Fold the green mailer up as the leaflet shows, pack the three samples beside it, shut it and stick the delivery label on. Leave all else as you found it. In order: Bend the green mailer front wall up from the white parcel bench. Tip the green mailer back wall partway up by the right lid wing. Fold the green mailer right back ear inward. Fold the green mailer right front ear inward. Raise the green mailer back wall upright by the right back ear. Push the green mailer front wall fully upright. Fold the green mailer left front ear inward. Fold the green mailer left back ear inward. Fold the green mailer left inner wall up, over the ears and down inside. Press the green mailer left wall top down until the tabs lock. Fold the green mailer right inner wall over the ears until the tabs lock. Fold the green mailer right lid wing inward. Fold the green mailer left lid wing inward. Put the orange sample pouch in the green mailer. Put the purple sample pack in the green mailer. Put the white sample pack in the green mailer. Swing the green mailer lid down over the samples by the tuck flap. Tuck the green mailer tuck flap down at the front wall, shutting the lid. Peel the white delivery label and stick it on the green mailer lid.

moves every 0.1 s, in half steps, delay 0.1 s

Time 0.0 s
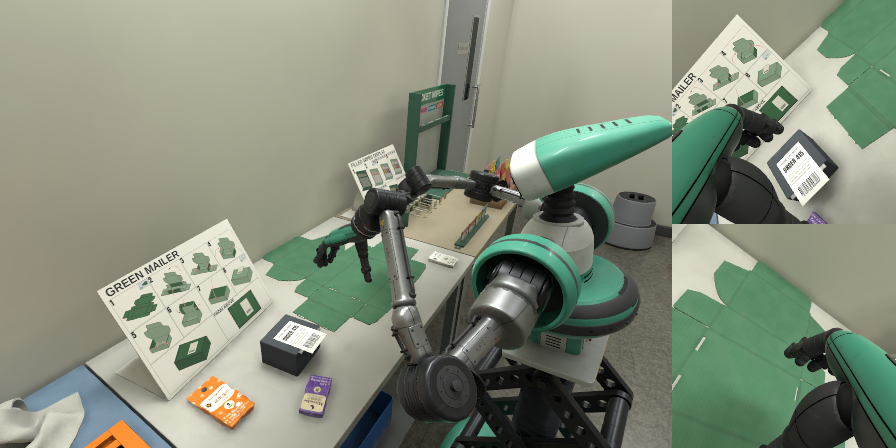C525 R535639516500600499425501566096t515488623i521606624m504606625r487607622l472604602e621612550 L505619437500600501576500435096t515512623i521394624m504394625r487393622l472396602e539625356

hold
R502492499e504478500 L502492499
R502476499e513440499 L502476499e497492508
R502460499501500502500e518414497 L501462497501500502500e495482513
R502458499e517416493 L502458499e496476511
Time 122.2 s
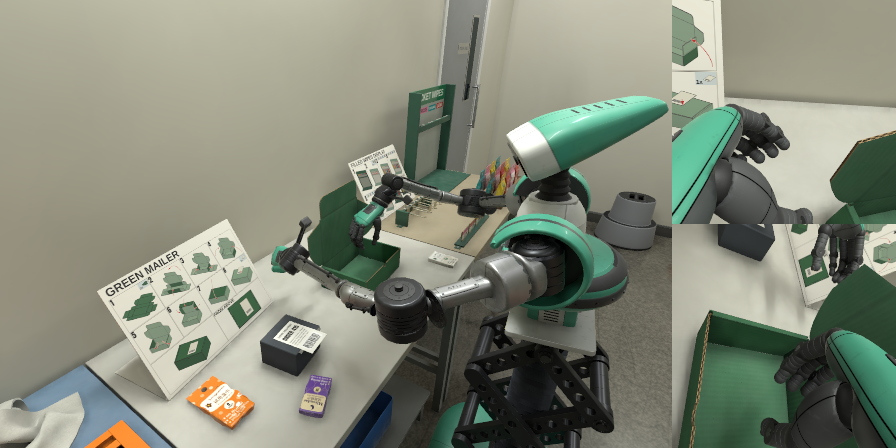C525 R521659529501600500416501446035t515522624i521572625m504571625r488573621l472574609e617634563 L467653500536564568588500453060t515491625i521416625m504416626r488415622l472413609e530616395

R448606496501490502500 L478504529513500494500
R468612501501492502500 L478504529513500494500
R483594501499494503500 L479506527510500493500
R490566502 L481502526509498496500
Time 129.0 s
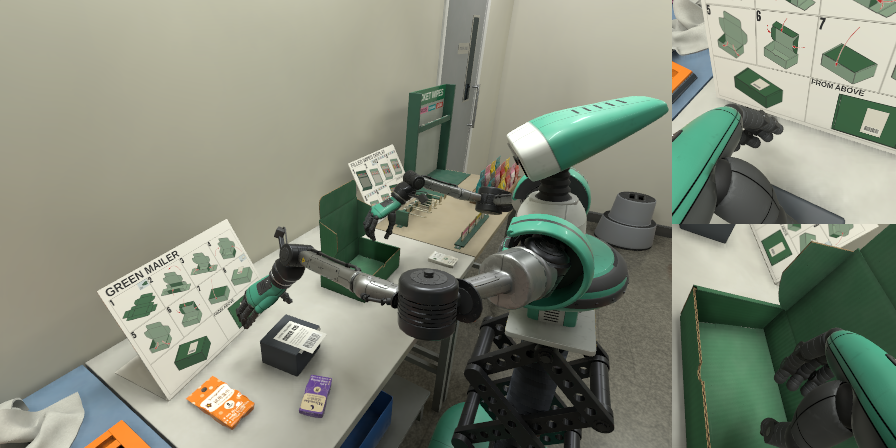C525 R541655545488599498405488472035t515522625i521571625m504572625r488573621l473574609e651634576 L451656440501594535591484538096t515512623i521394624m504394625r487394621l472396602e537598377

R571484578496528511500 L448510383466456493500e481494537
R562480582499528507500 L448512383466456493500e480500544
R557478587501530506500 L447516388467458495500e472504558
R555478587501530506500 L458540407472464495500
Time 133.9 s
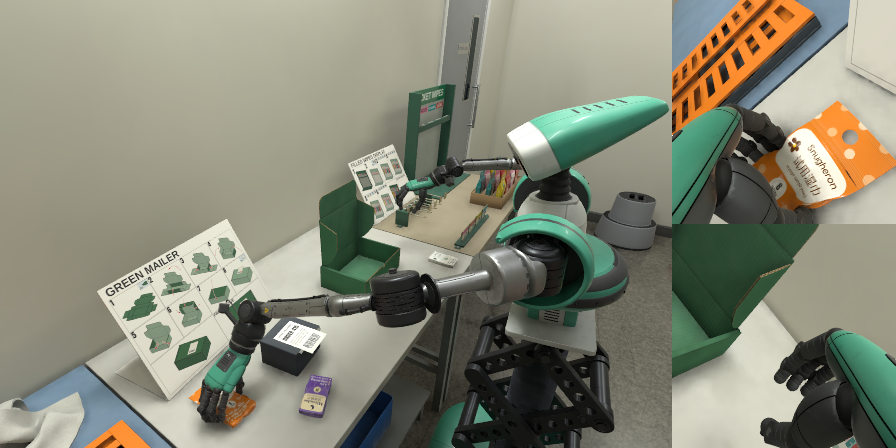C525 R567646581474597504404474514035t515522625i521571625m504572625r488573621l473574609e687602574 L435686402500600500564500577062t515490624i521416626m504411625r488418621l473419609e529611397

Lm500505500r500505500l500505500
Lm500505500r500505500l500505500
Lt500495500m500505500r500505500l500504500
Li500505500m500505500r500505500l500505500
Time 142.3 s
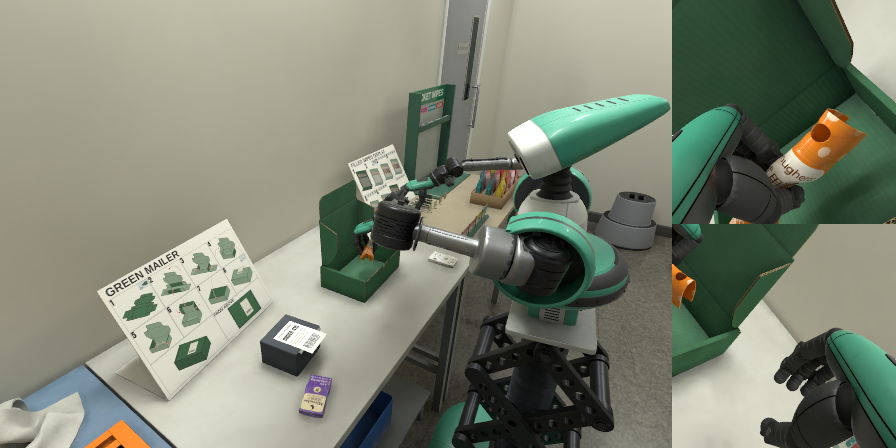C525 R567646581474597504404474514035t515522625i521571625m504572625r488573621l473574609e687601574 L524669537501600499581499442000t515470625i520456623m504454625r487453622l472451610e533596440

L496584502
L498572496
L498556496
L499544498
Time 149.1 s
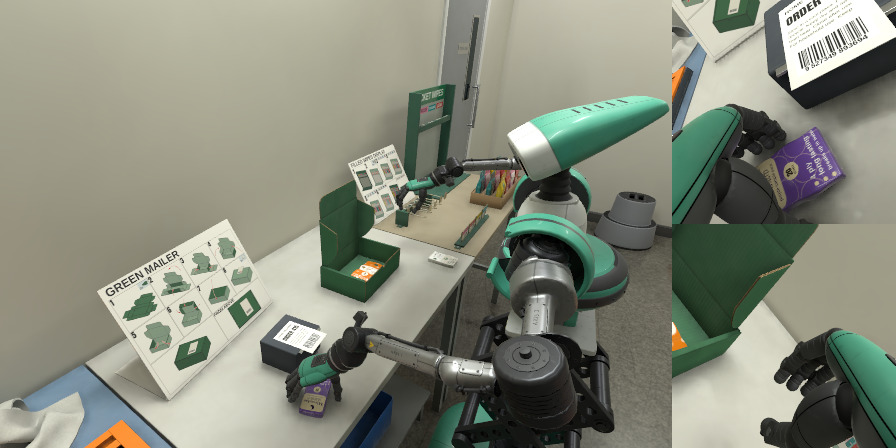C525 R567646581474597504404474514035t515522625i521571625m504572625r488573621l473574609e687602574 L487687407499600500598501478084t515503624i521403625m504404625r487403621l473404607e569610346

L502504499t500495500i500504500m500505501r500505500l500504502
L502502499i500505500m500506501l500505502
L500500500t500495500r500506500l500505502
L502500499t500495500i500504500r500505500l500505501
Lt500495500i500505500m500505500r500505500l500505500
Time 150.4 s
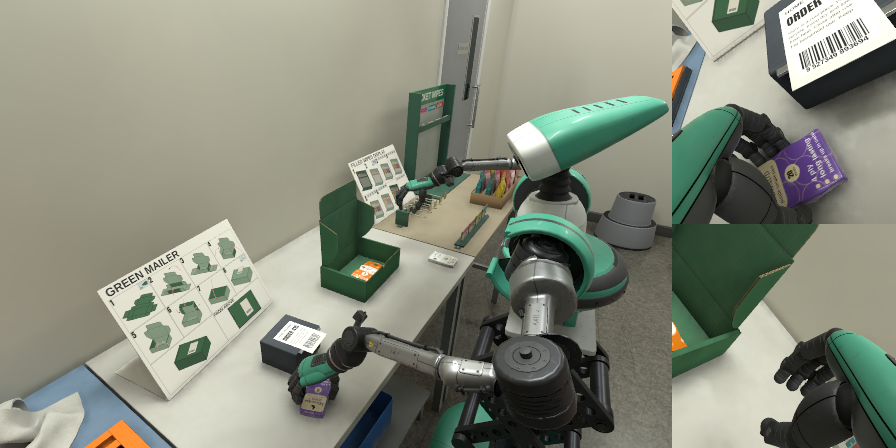C525 R567646581474597504404474514035t515522625i521571625m504572625r488573621l473574609e687602574 L487687407500600500598500478054t515488624i520419625m504418625r487421621l472423609e569610346

Lt500496500i501505500m500505500r500505500l500505500
Lt500495500i500505500m500505500r500505500l500505500
Li500505500m500505500r500505500l500505500
Lt499495500i500505500m500505500r500505500l500505500
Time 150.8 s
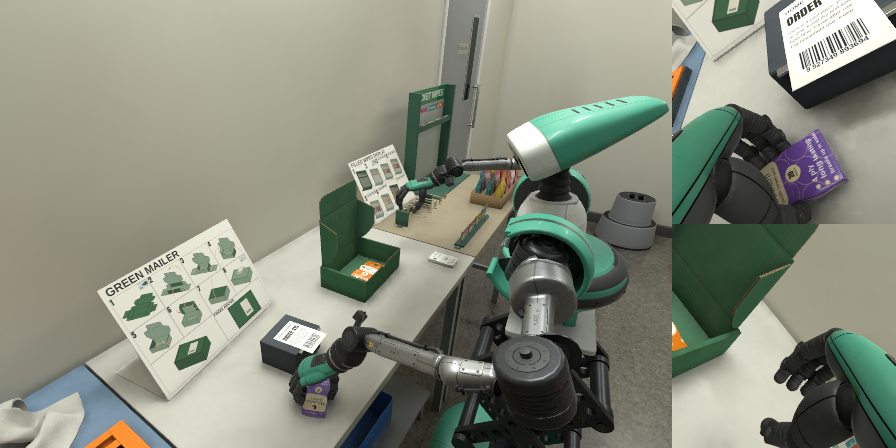C525 R567646581474597504404474514035t515522625i521571625m504572625r488573621l473574609e687602574 L487687407500600500598500478046t516485625i521423626m504424625r487427622l472430609e569610346

Lt499494500i500506500m500505500r500505500l500505500
Li500506500m500505500r500505500l500505500
Lt500493500i500507500m500505500r500505500l500505500
Lt500498500i500507500m500505500r500506500l500505500
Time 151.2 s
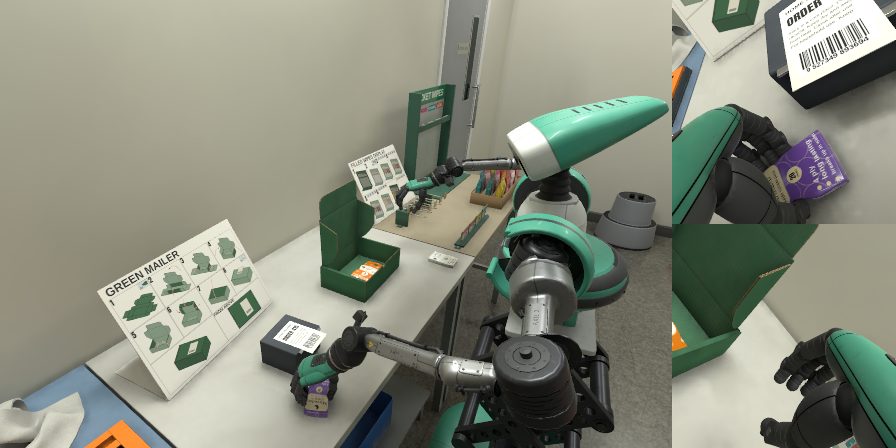C525 R567646581474597504404474514035t515522625i521571625m504572625r488573621l473574609e687602574 L487687407500600500598500478040t515483625i521427626m504429626r487432622l472437609e569610346

Li500508499m500506499r500506500l500505500
Lt500498499i500509499m500506499r500506499l500504500
Li500508499m500506500r500507499
Li500507499m500505500r500507499
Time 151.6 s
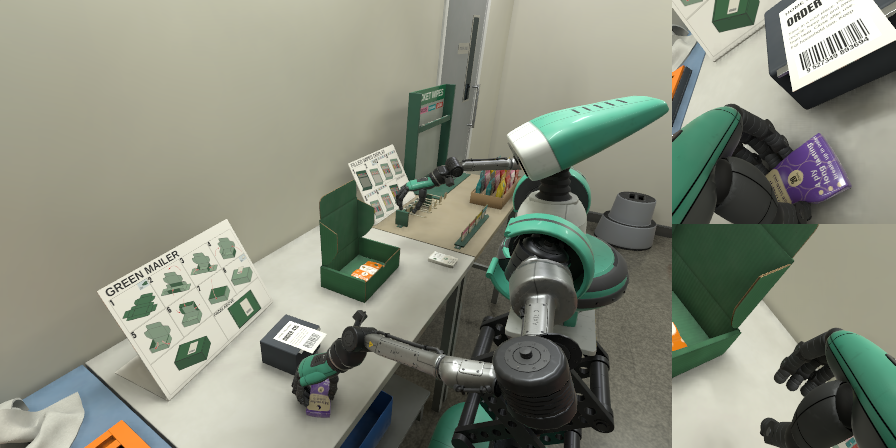C525 R567646581474597504404474514035t515522625i521571625m504572625r488573621l473574609e687602574 L487687407500600500598500478038t516486625i521433626m504434625r487437622l472442609e569610346

Li500507500m500505500
Lt499495500i500506500m500506500r501505500
Li500507500m500506500
Li500509499m501507499
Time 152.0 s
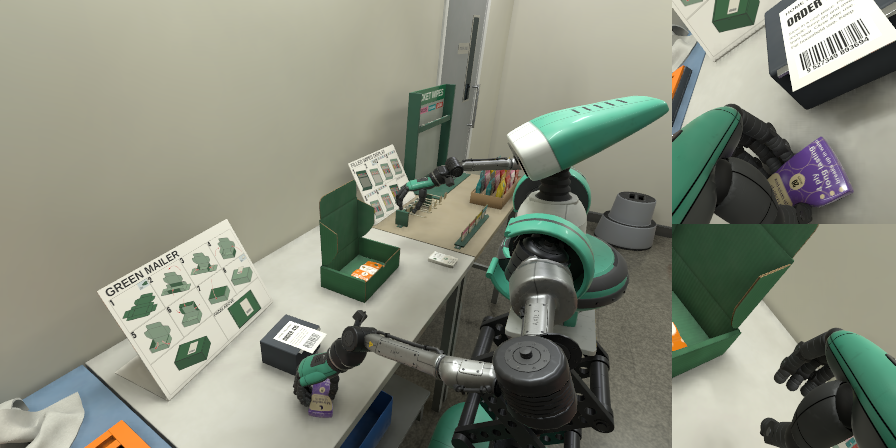C525 R567646581474597504404474514035t515522625i521571625m504572625r488573621l473574609e687602574 L487687407500600500598500478035t516488625i521436627m503438626r487441622l472442609e569610346

Lt500489499i500506498m501503498r500505499l500502500
Lt500481498i499509497m501504498r500505499l500503500
Lt501474496i499511496m500505498l500503500
L500498500t501475495m500506498
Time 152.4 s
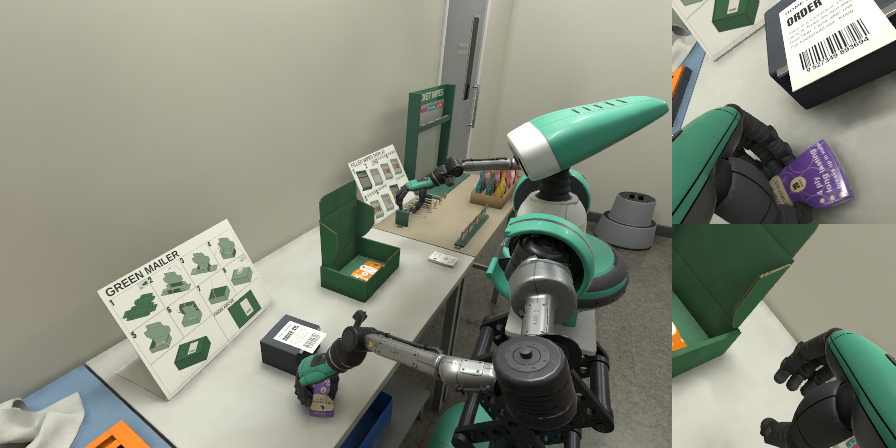C525 R567646581474597504404474514035t515522625i521571625m504572625r488573621l473574609e687602574 L487687407501600500598499478028t516484625i521441626m504441625r487444622l472444609e569610346

Lt500479495i500511497m500506498r500504499l500502500
Lt500484496m500506498r500505499l500503500
Li499507498
Li499507498m500505499r500505500l500503500
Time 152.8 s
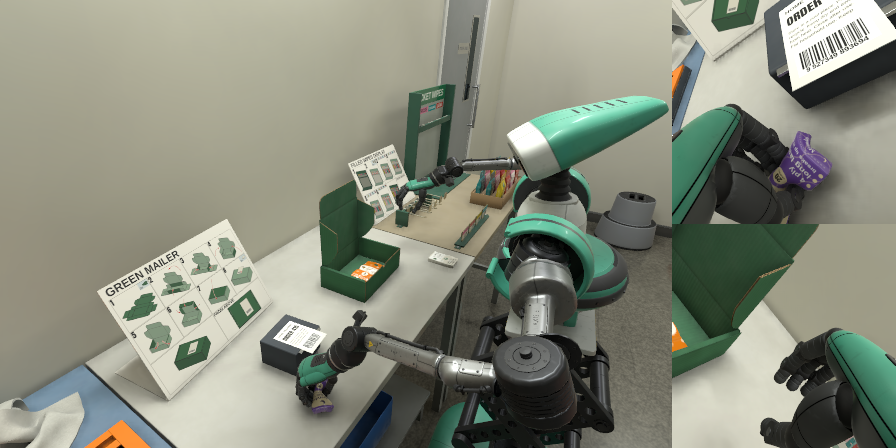C525 R567646581474597504404474514035t515522625i521571625m504572625r488573621l473574609e687602574 L487687407501600500598499478003t517466622i521449624m504448623r487448622l472448609e569610346

Lt500490498i499507498m500504500r500505500l500504500
Li500507498m500504500
Lt500489497i500508498m500504500
Lt500488496i499509497m500504499
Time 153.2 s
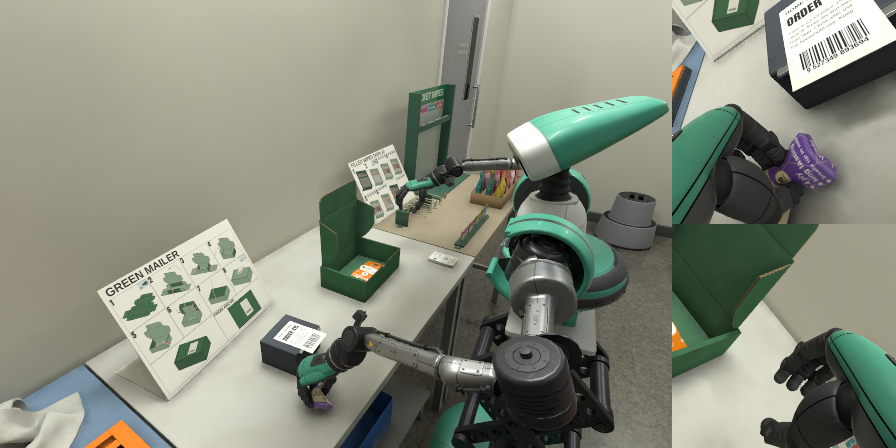C525 R567646581474597504404474514035t515522625i521571625m504572625r488573621l473574609e687602574 L487687407501600500598499478000t517466623i521450625m504451624r487453622l472451609e569610346

Li499510497m501504499
Lt500488497m501504499
hold
Lt500489498i499508497
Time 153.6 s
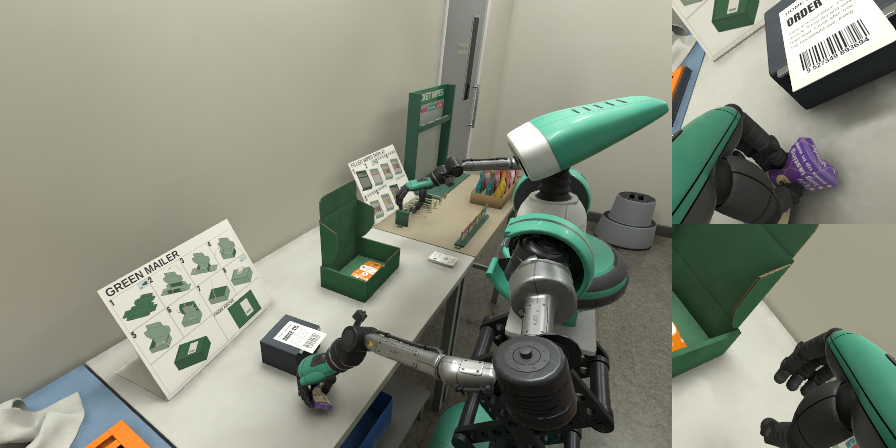C525 R567646581474597504404474514035t515522625i521571625m504572625r488573621l473574609e687602574 L487687407501600500598499478000t516467624i521452625m505453625r487453622l472451609e569610346

Lt500491498m500503499
L500494500t500493499i499505498
L500488500t500494499m500502500
L502476499t500494499i500504499
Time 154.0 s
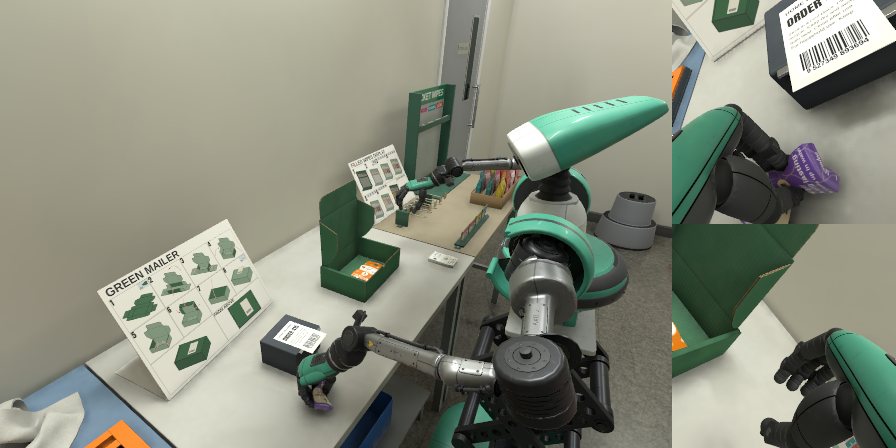C525 R567646581474597504404474514035t515522625i521571625m504572625r488573621l473574609e687602574 L487686407501600500598499478002t515470625i520452625m504453625r487453622l472451609e569610346

L501462497t500494499i500503499
L499440498i500502499
L500420500t500495499
L501402513498502501500i500502499m500501499
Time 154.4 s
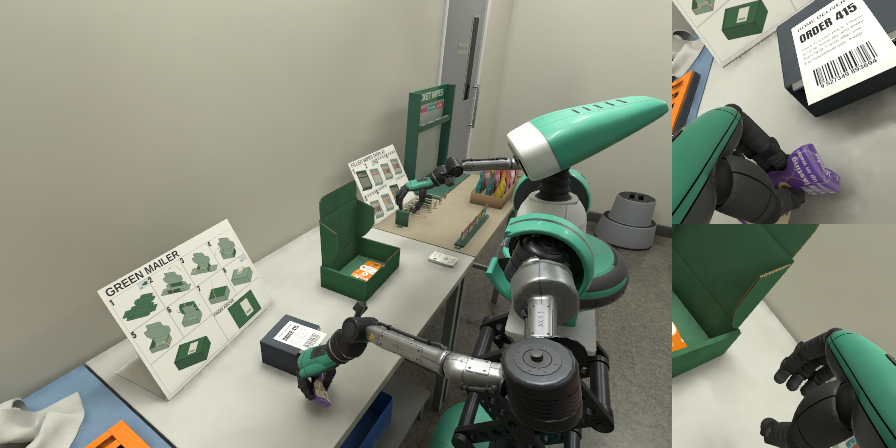C525 R567646581474597504404474514035t515522625i521571625m504572625r488573621l473574609e687602574 L487677407501600500598500478003t515471625i521453625m504453626r487453622l472451609e573610345

L507392532498504501500e496500502
L515412565500510500500e472496512
L522452602499516498500e446488526
L528484625499520498500
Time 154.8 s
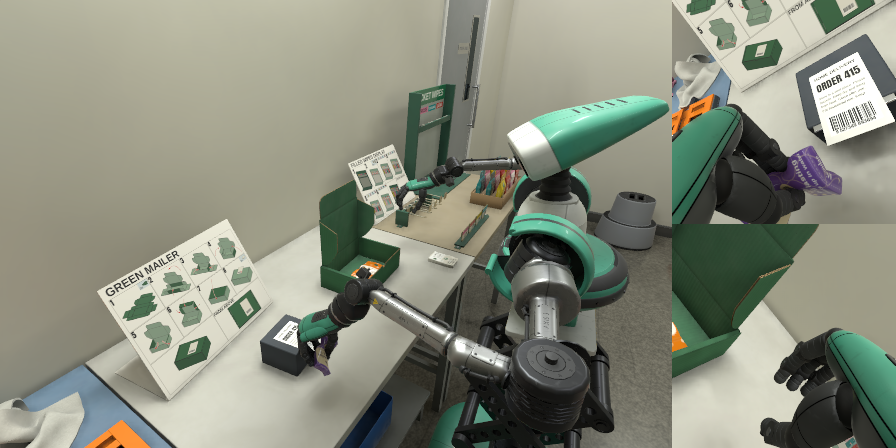C525 R567646581474597504404474514035t515522625i521571625m504572625r488573621l473574609e687602574 L490657420500600500596500472004t515472625i521454624m504453625r487453622l472451609e568609347

L528496632500520500500
L528500632500520500500
L527498630500520500500
L529498629502518499500
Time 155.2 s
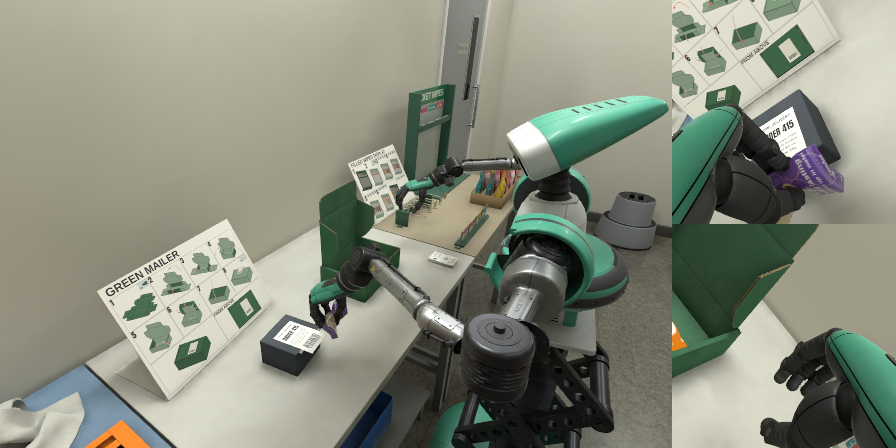C525 R567646581474597504404474514035t515522625i521571625m504572625r488573621l473574609e687602574 L495657444500600499592499460004t515472625i521454624m504453625r487453622l472451609e551602359

L529498629502518499500e425468584
L533498627502518499500e433468592
L537496626501516502500e441472595
L550500622500512500500t501494499e448476603
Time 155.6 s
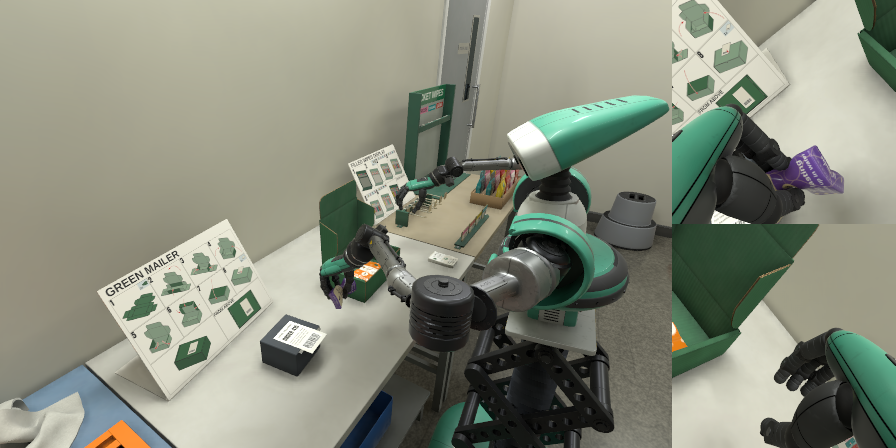C525 R567646581474597504404474514035t515522625i521571625m504572625r488573621l473574609e687602574 L502656475501600499585499447004t514472625i521454624m504453625r487453622l472451609e536596378

L561500617
L568498612
L572500611e474490618
L560502614e484488620
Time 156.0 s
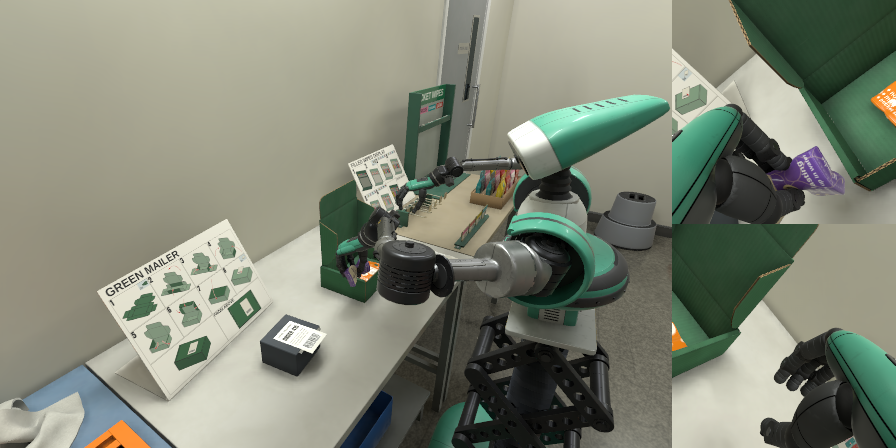C525 R567646581474597504404474514035t515522625i521571625m504572625r488573621l473574609e687602574 L514656496501600499584499445004t514472625i521454624m504453625r487453622l472451609e529593401

L543506616e494496622
L512522610e502510610
L480546596
L467564566
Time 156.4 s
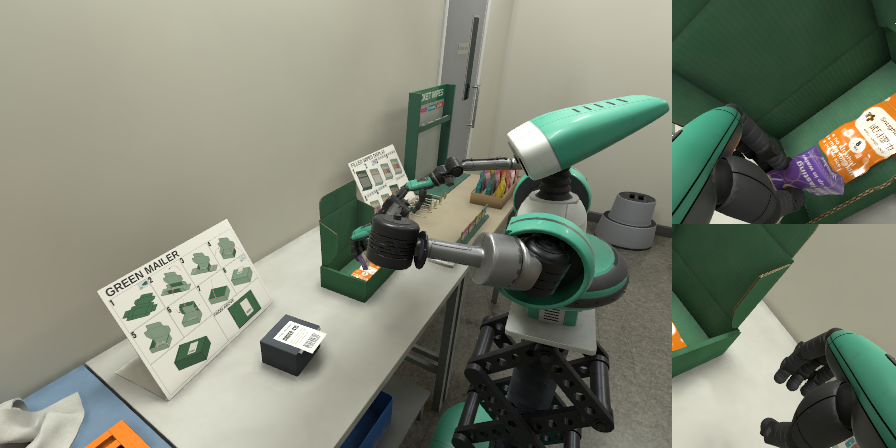C525 R567646581474597504404474514035t515522625i521571625m504572625r488573621l473574609e687602574 L520661522501600499584498445004t514472625i521454624m504453625r487453622l472451609e529595425

L480582528
L493586503
L498578494503500501500e500534504
L499560498
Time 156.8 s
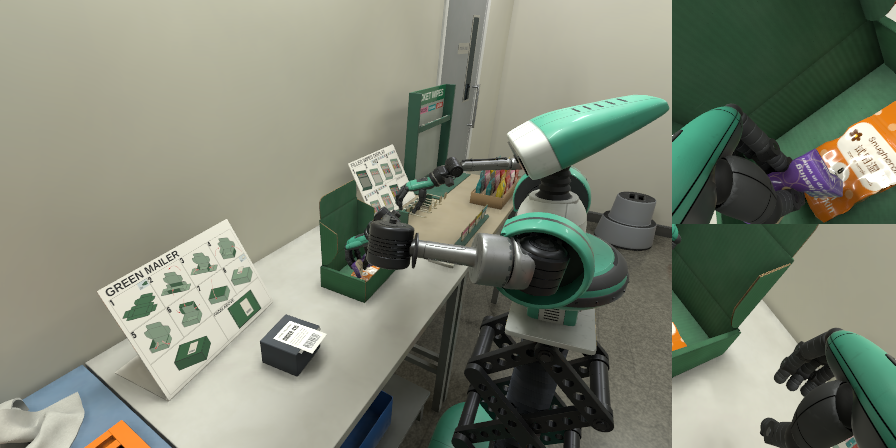C525 R567646581474597504404474514035t515522625i521571625m504572625r488573621l473574609e687602574 L517678526501600499584499445004t514472625i521454624m504453625r487453622l472451609e529603431

L499546498
L499530498
hold
hold
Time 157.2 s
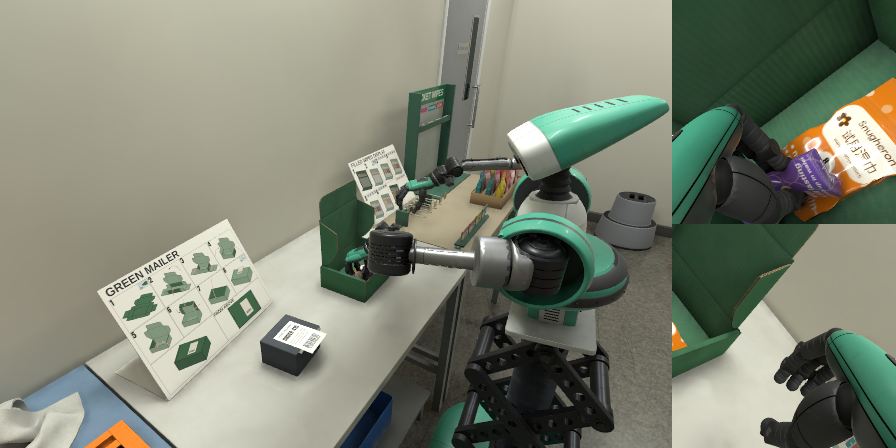C525 R567646581474597504404474514035t515522625i521571625m504572625r488573621l473574609e687602574 L517684526500600500584499445003t514472625i521454624m504454625r487453622l472451609e529607432

hold
Li500499500m500499500r500499500l500499500
Lt500505501i501488503m499486504r499486504l496488503
Lt500524501i502460505m498459505r497465505l495465502
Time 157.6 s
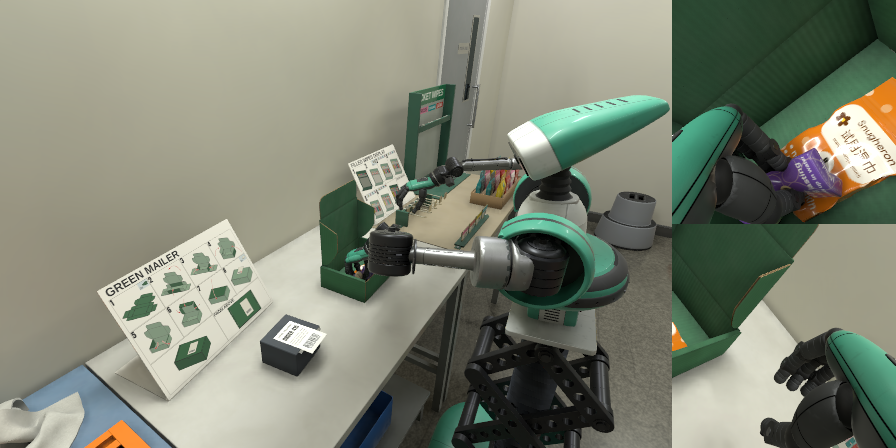C525 R567646581474597504404474514035t515522625i521571625m504572625r488573621l473574609e687602574 L517684526500600500584500445009t514473626i521450625m504448626r486446624l469444611e529607432

Lt501534499i501447501m500449502r500448501l500450494
L499504498t501539496i499452498m501451497r501457497l503465493
Lt501533494i498463493m502465493r503475495l505479492
Lt500517496i498475492m501479494r502490497l503491495
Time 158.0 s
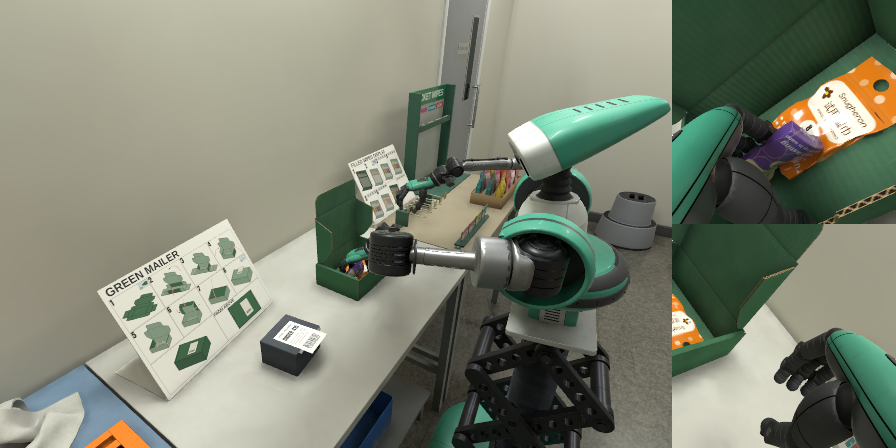C525 R567646581474597504404474514035t515522625i521571625m504572625r488573621l473574609e687602574 L517684526500600500584500445094t516507624i521402626m504395625r487398623l471404606e529607432

Lt500511497i498479492m501488496r501495498l501492496
Li499484493
Li500492496m501500500
Lt499504498i501498499m500506502
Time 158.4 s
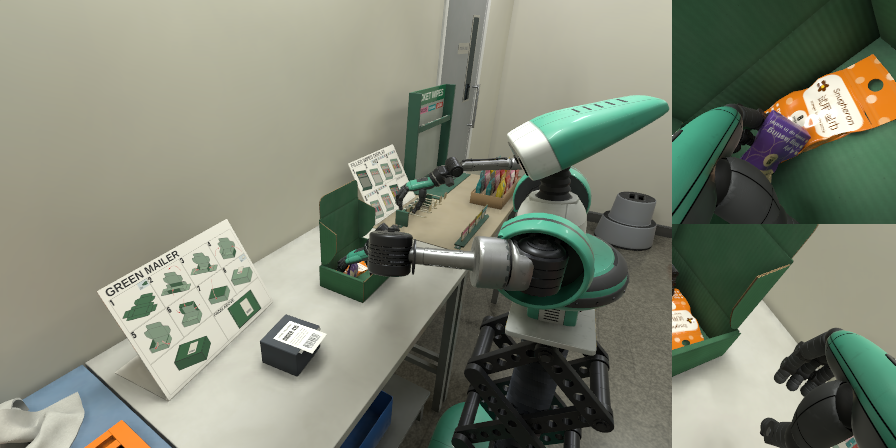C525 R567646581474597504404474514035t515522625i521571625m504572625r488573621l473574609e687602574 L517685526500600500584500445096t516516622i520381618m505384622r488393621l472396603e529607432

Lt499502499i501506503m499507503
Lt499501500i501511506m499508503
Lt499499500i501512505m499507502
Lt499496501i501511504m500506501
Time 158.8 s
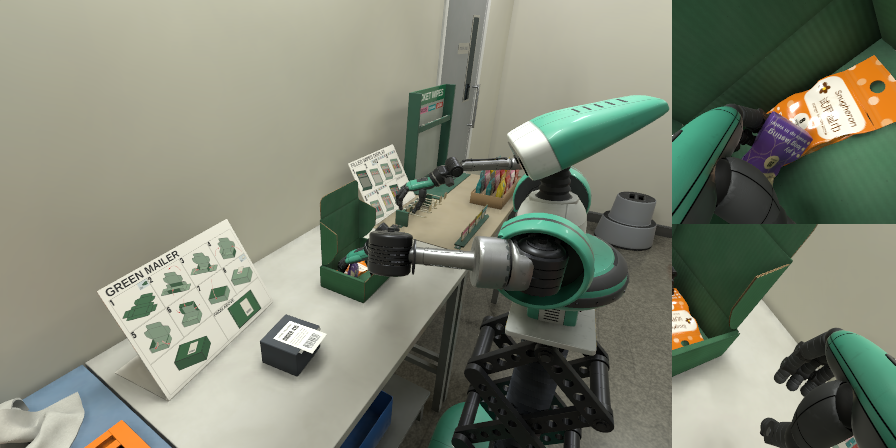C525 R567646581474597504404474514035t515522625i521571625m504572625r488573621l473574609e687602574 L517685526500600500584500445096t515517621i521391623m504391625r488393621l472396602e529607432

Li501507502m500505501
Lt500497502
Li500499500
Li500497499
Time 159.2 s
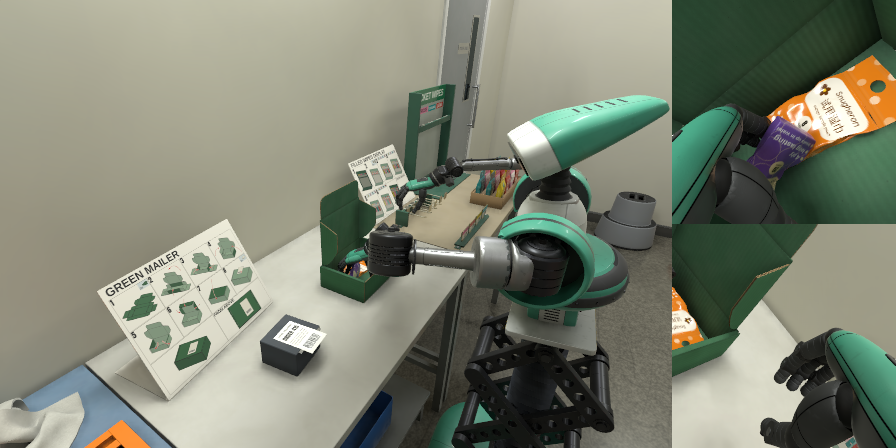C525 R567646581474597504404474514035t515522625i521571625m504572625r488573621l473574609e687602574 L517684526500600500584500445096t515513623i521399626m504395625r488393621l472396602e529607432

Li500496499
Li500496499
Li500496498
Li500496499m500501501
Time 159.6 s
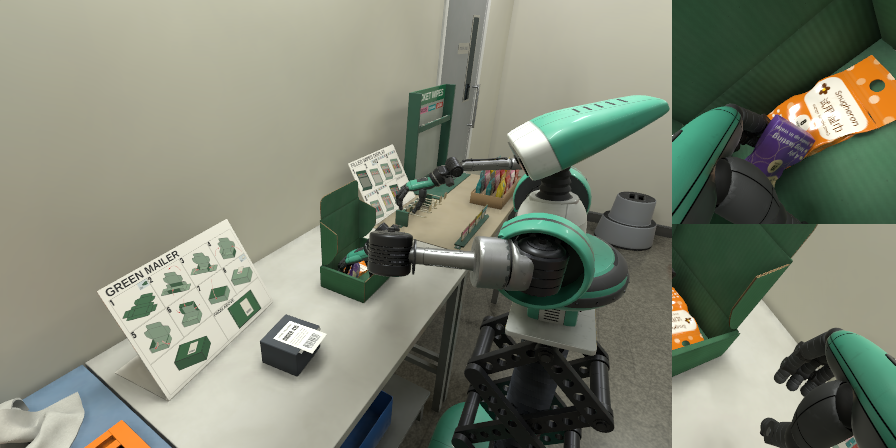C525 R567646581474597504404474514035t515522625i521571625m504572625r488573621l473574609e687602574 L517685526500600500584500445096t515512623i521396624m504394625r488393621l472396602e529607432

hold
hold
Lm500502500
Li500498499
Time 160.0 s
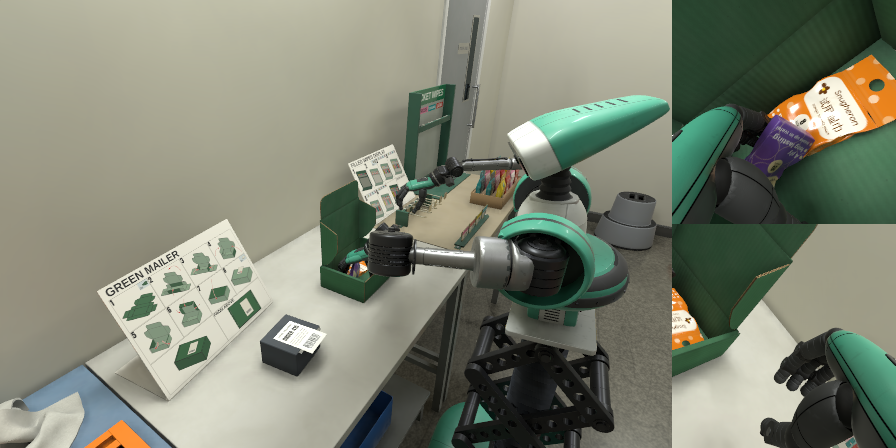C525 R567646581474597504404474514035t515522625i521571625m504572625r488573621l473574609e687602574 L517684526500600500584500445096t515512623i521394624m504393626r488393621l472396602e529607432

hold
hold
R507502495501494497500t500498500i500502500m500502500r500502500l500502500 L500478500
R515506489500486496500t500492500i500508500m500507500r500507500l500507500 L500456500i500499500
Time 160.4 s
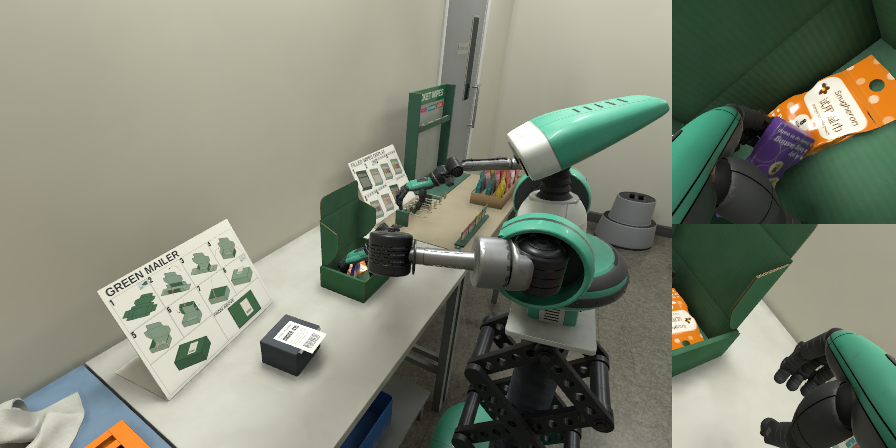C525 R568646580475597503404475511037t515521625i521573625m504573625r488574621l473575609e688601574 L517682526500600500584500445096t515512623i521393623m504394626r488393621l472396602e529606431

R525512483502476495500t500487500i500513500m500513500r500512500l500513500 L498436501e498464490
R534514477503470492500t500483500i500517500m500516500r500516500l501512500 L498424501i500501501m500499500e499458492
R541518474504462489500t500482500i500517500m500517500r500517500l500516497 L498414501500502500500e499456487
R546520469504454489500t500482499i500517500m500517500r500516500l500515495 L504414494
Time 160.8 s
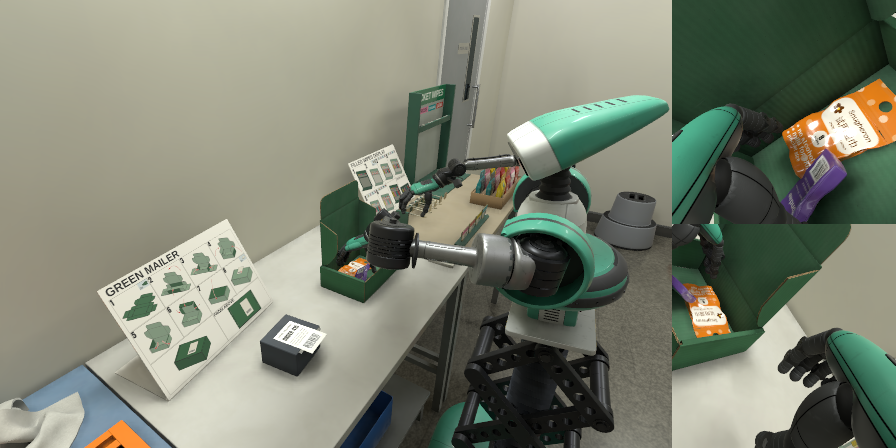C525 R574649576480598501402480491071t515504625i521590626m504590626r488590621l473590609e691595572 L517668526500600500583500445096t515512623i521394624m504394626r488393621l472396602e529599429

R549522466504450489500 L532438469
R550522463504450489500r500507500 L559466440i500499500
R551522463503450488500i500501500 L550486418e495482433
R553522462503450488500l499502499 L520492409
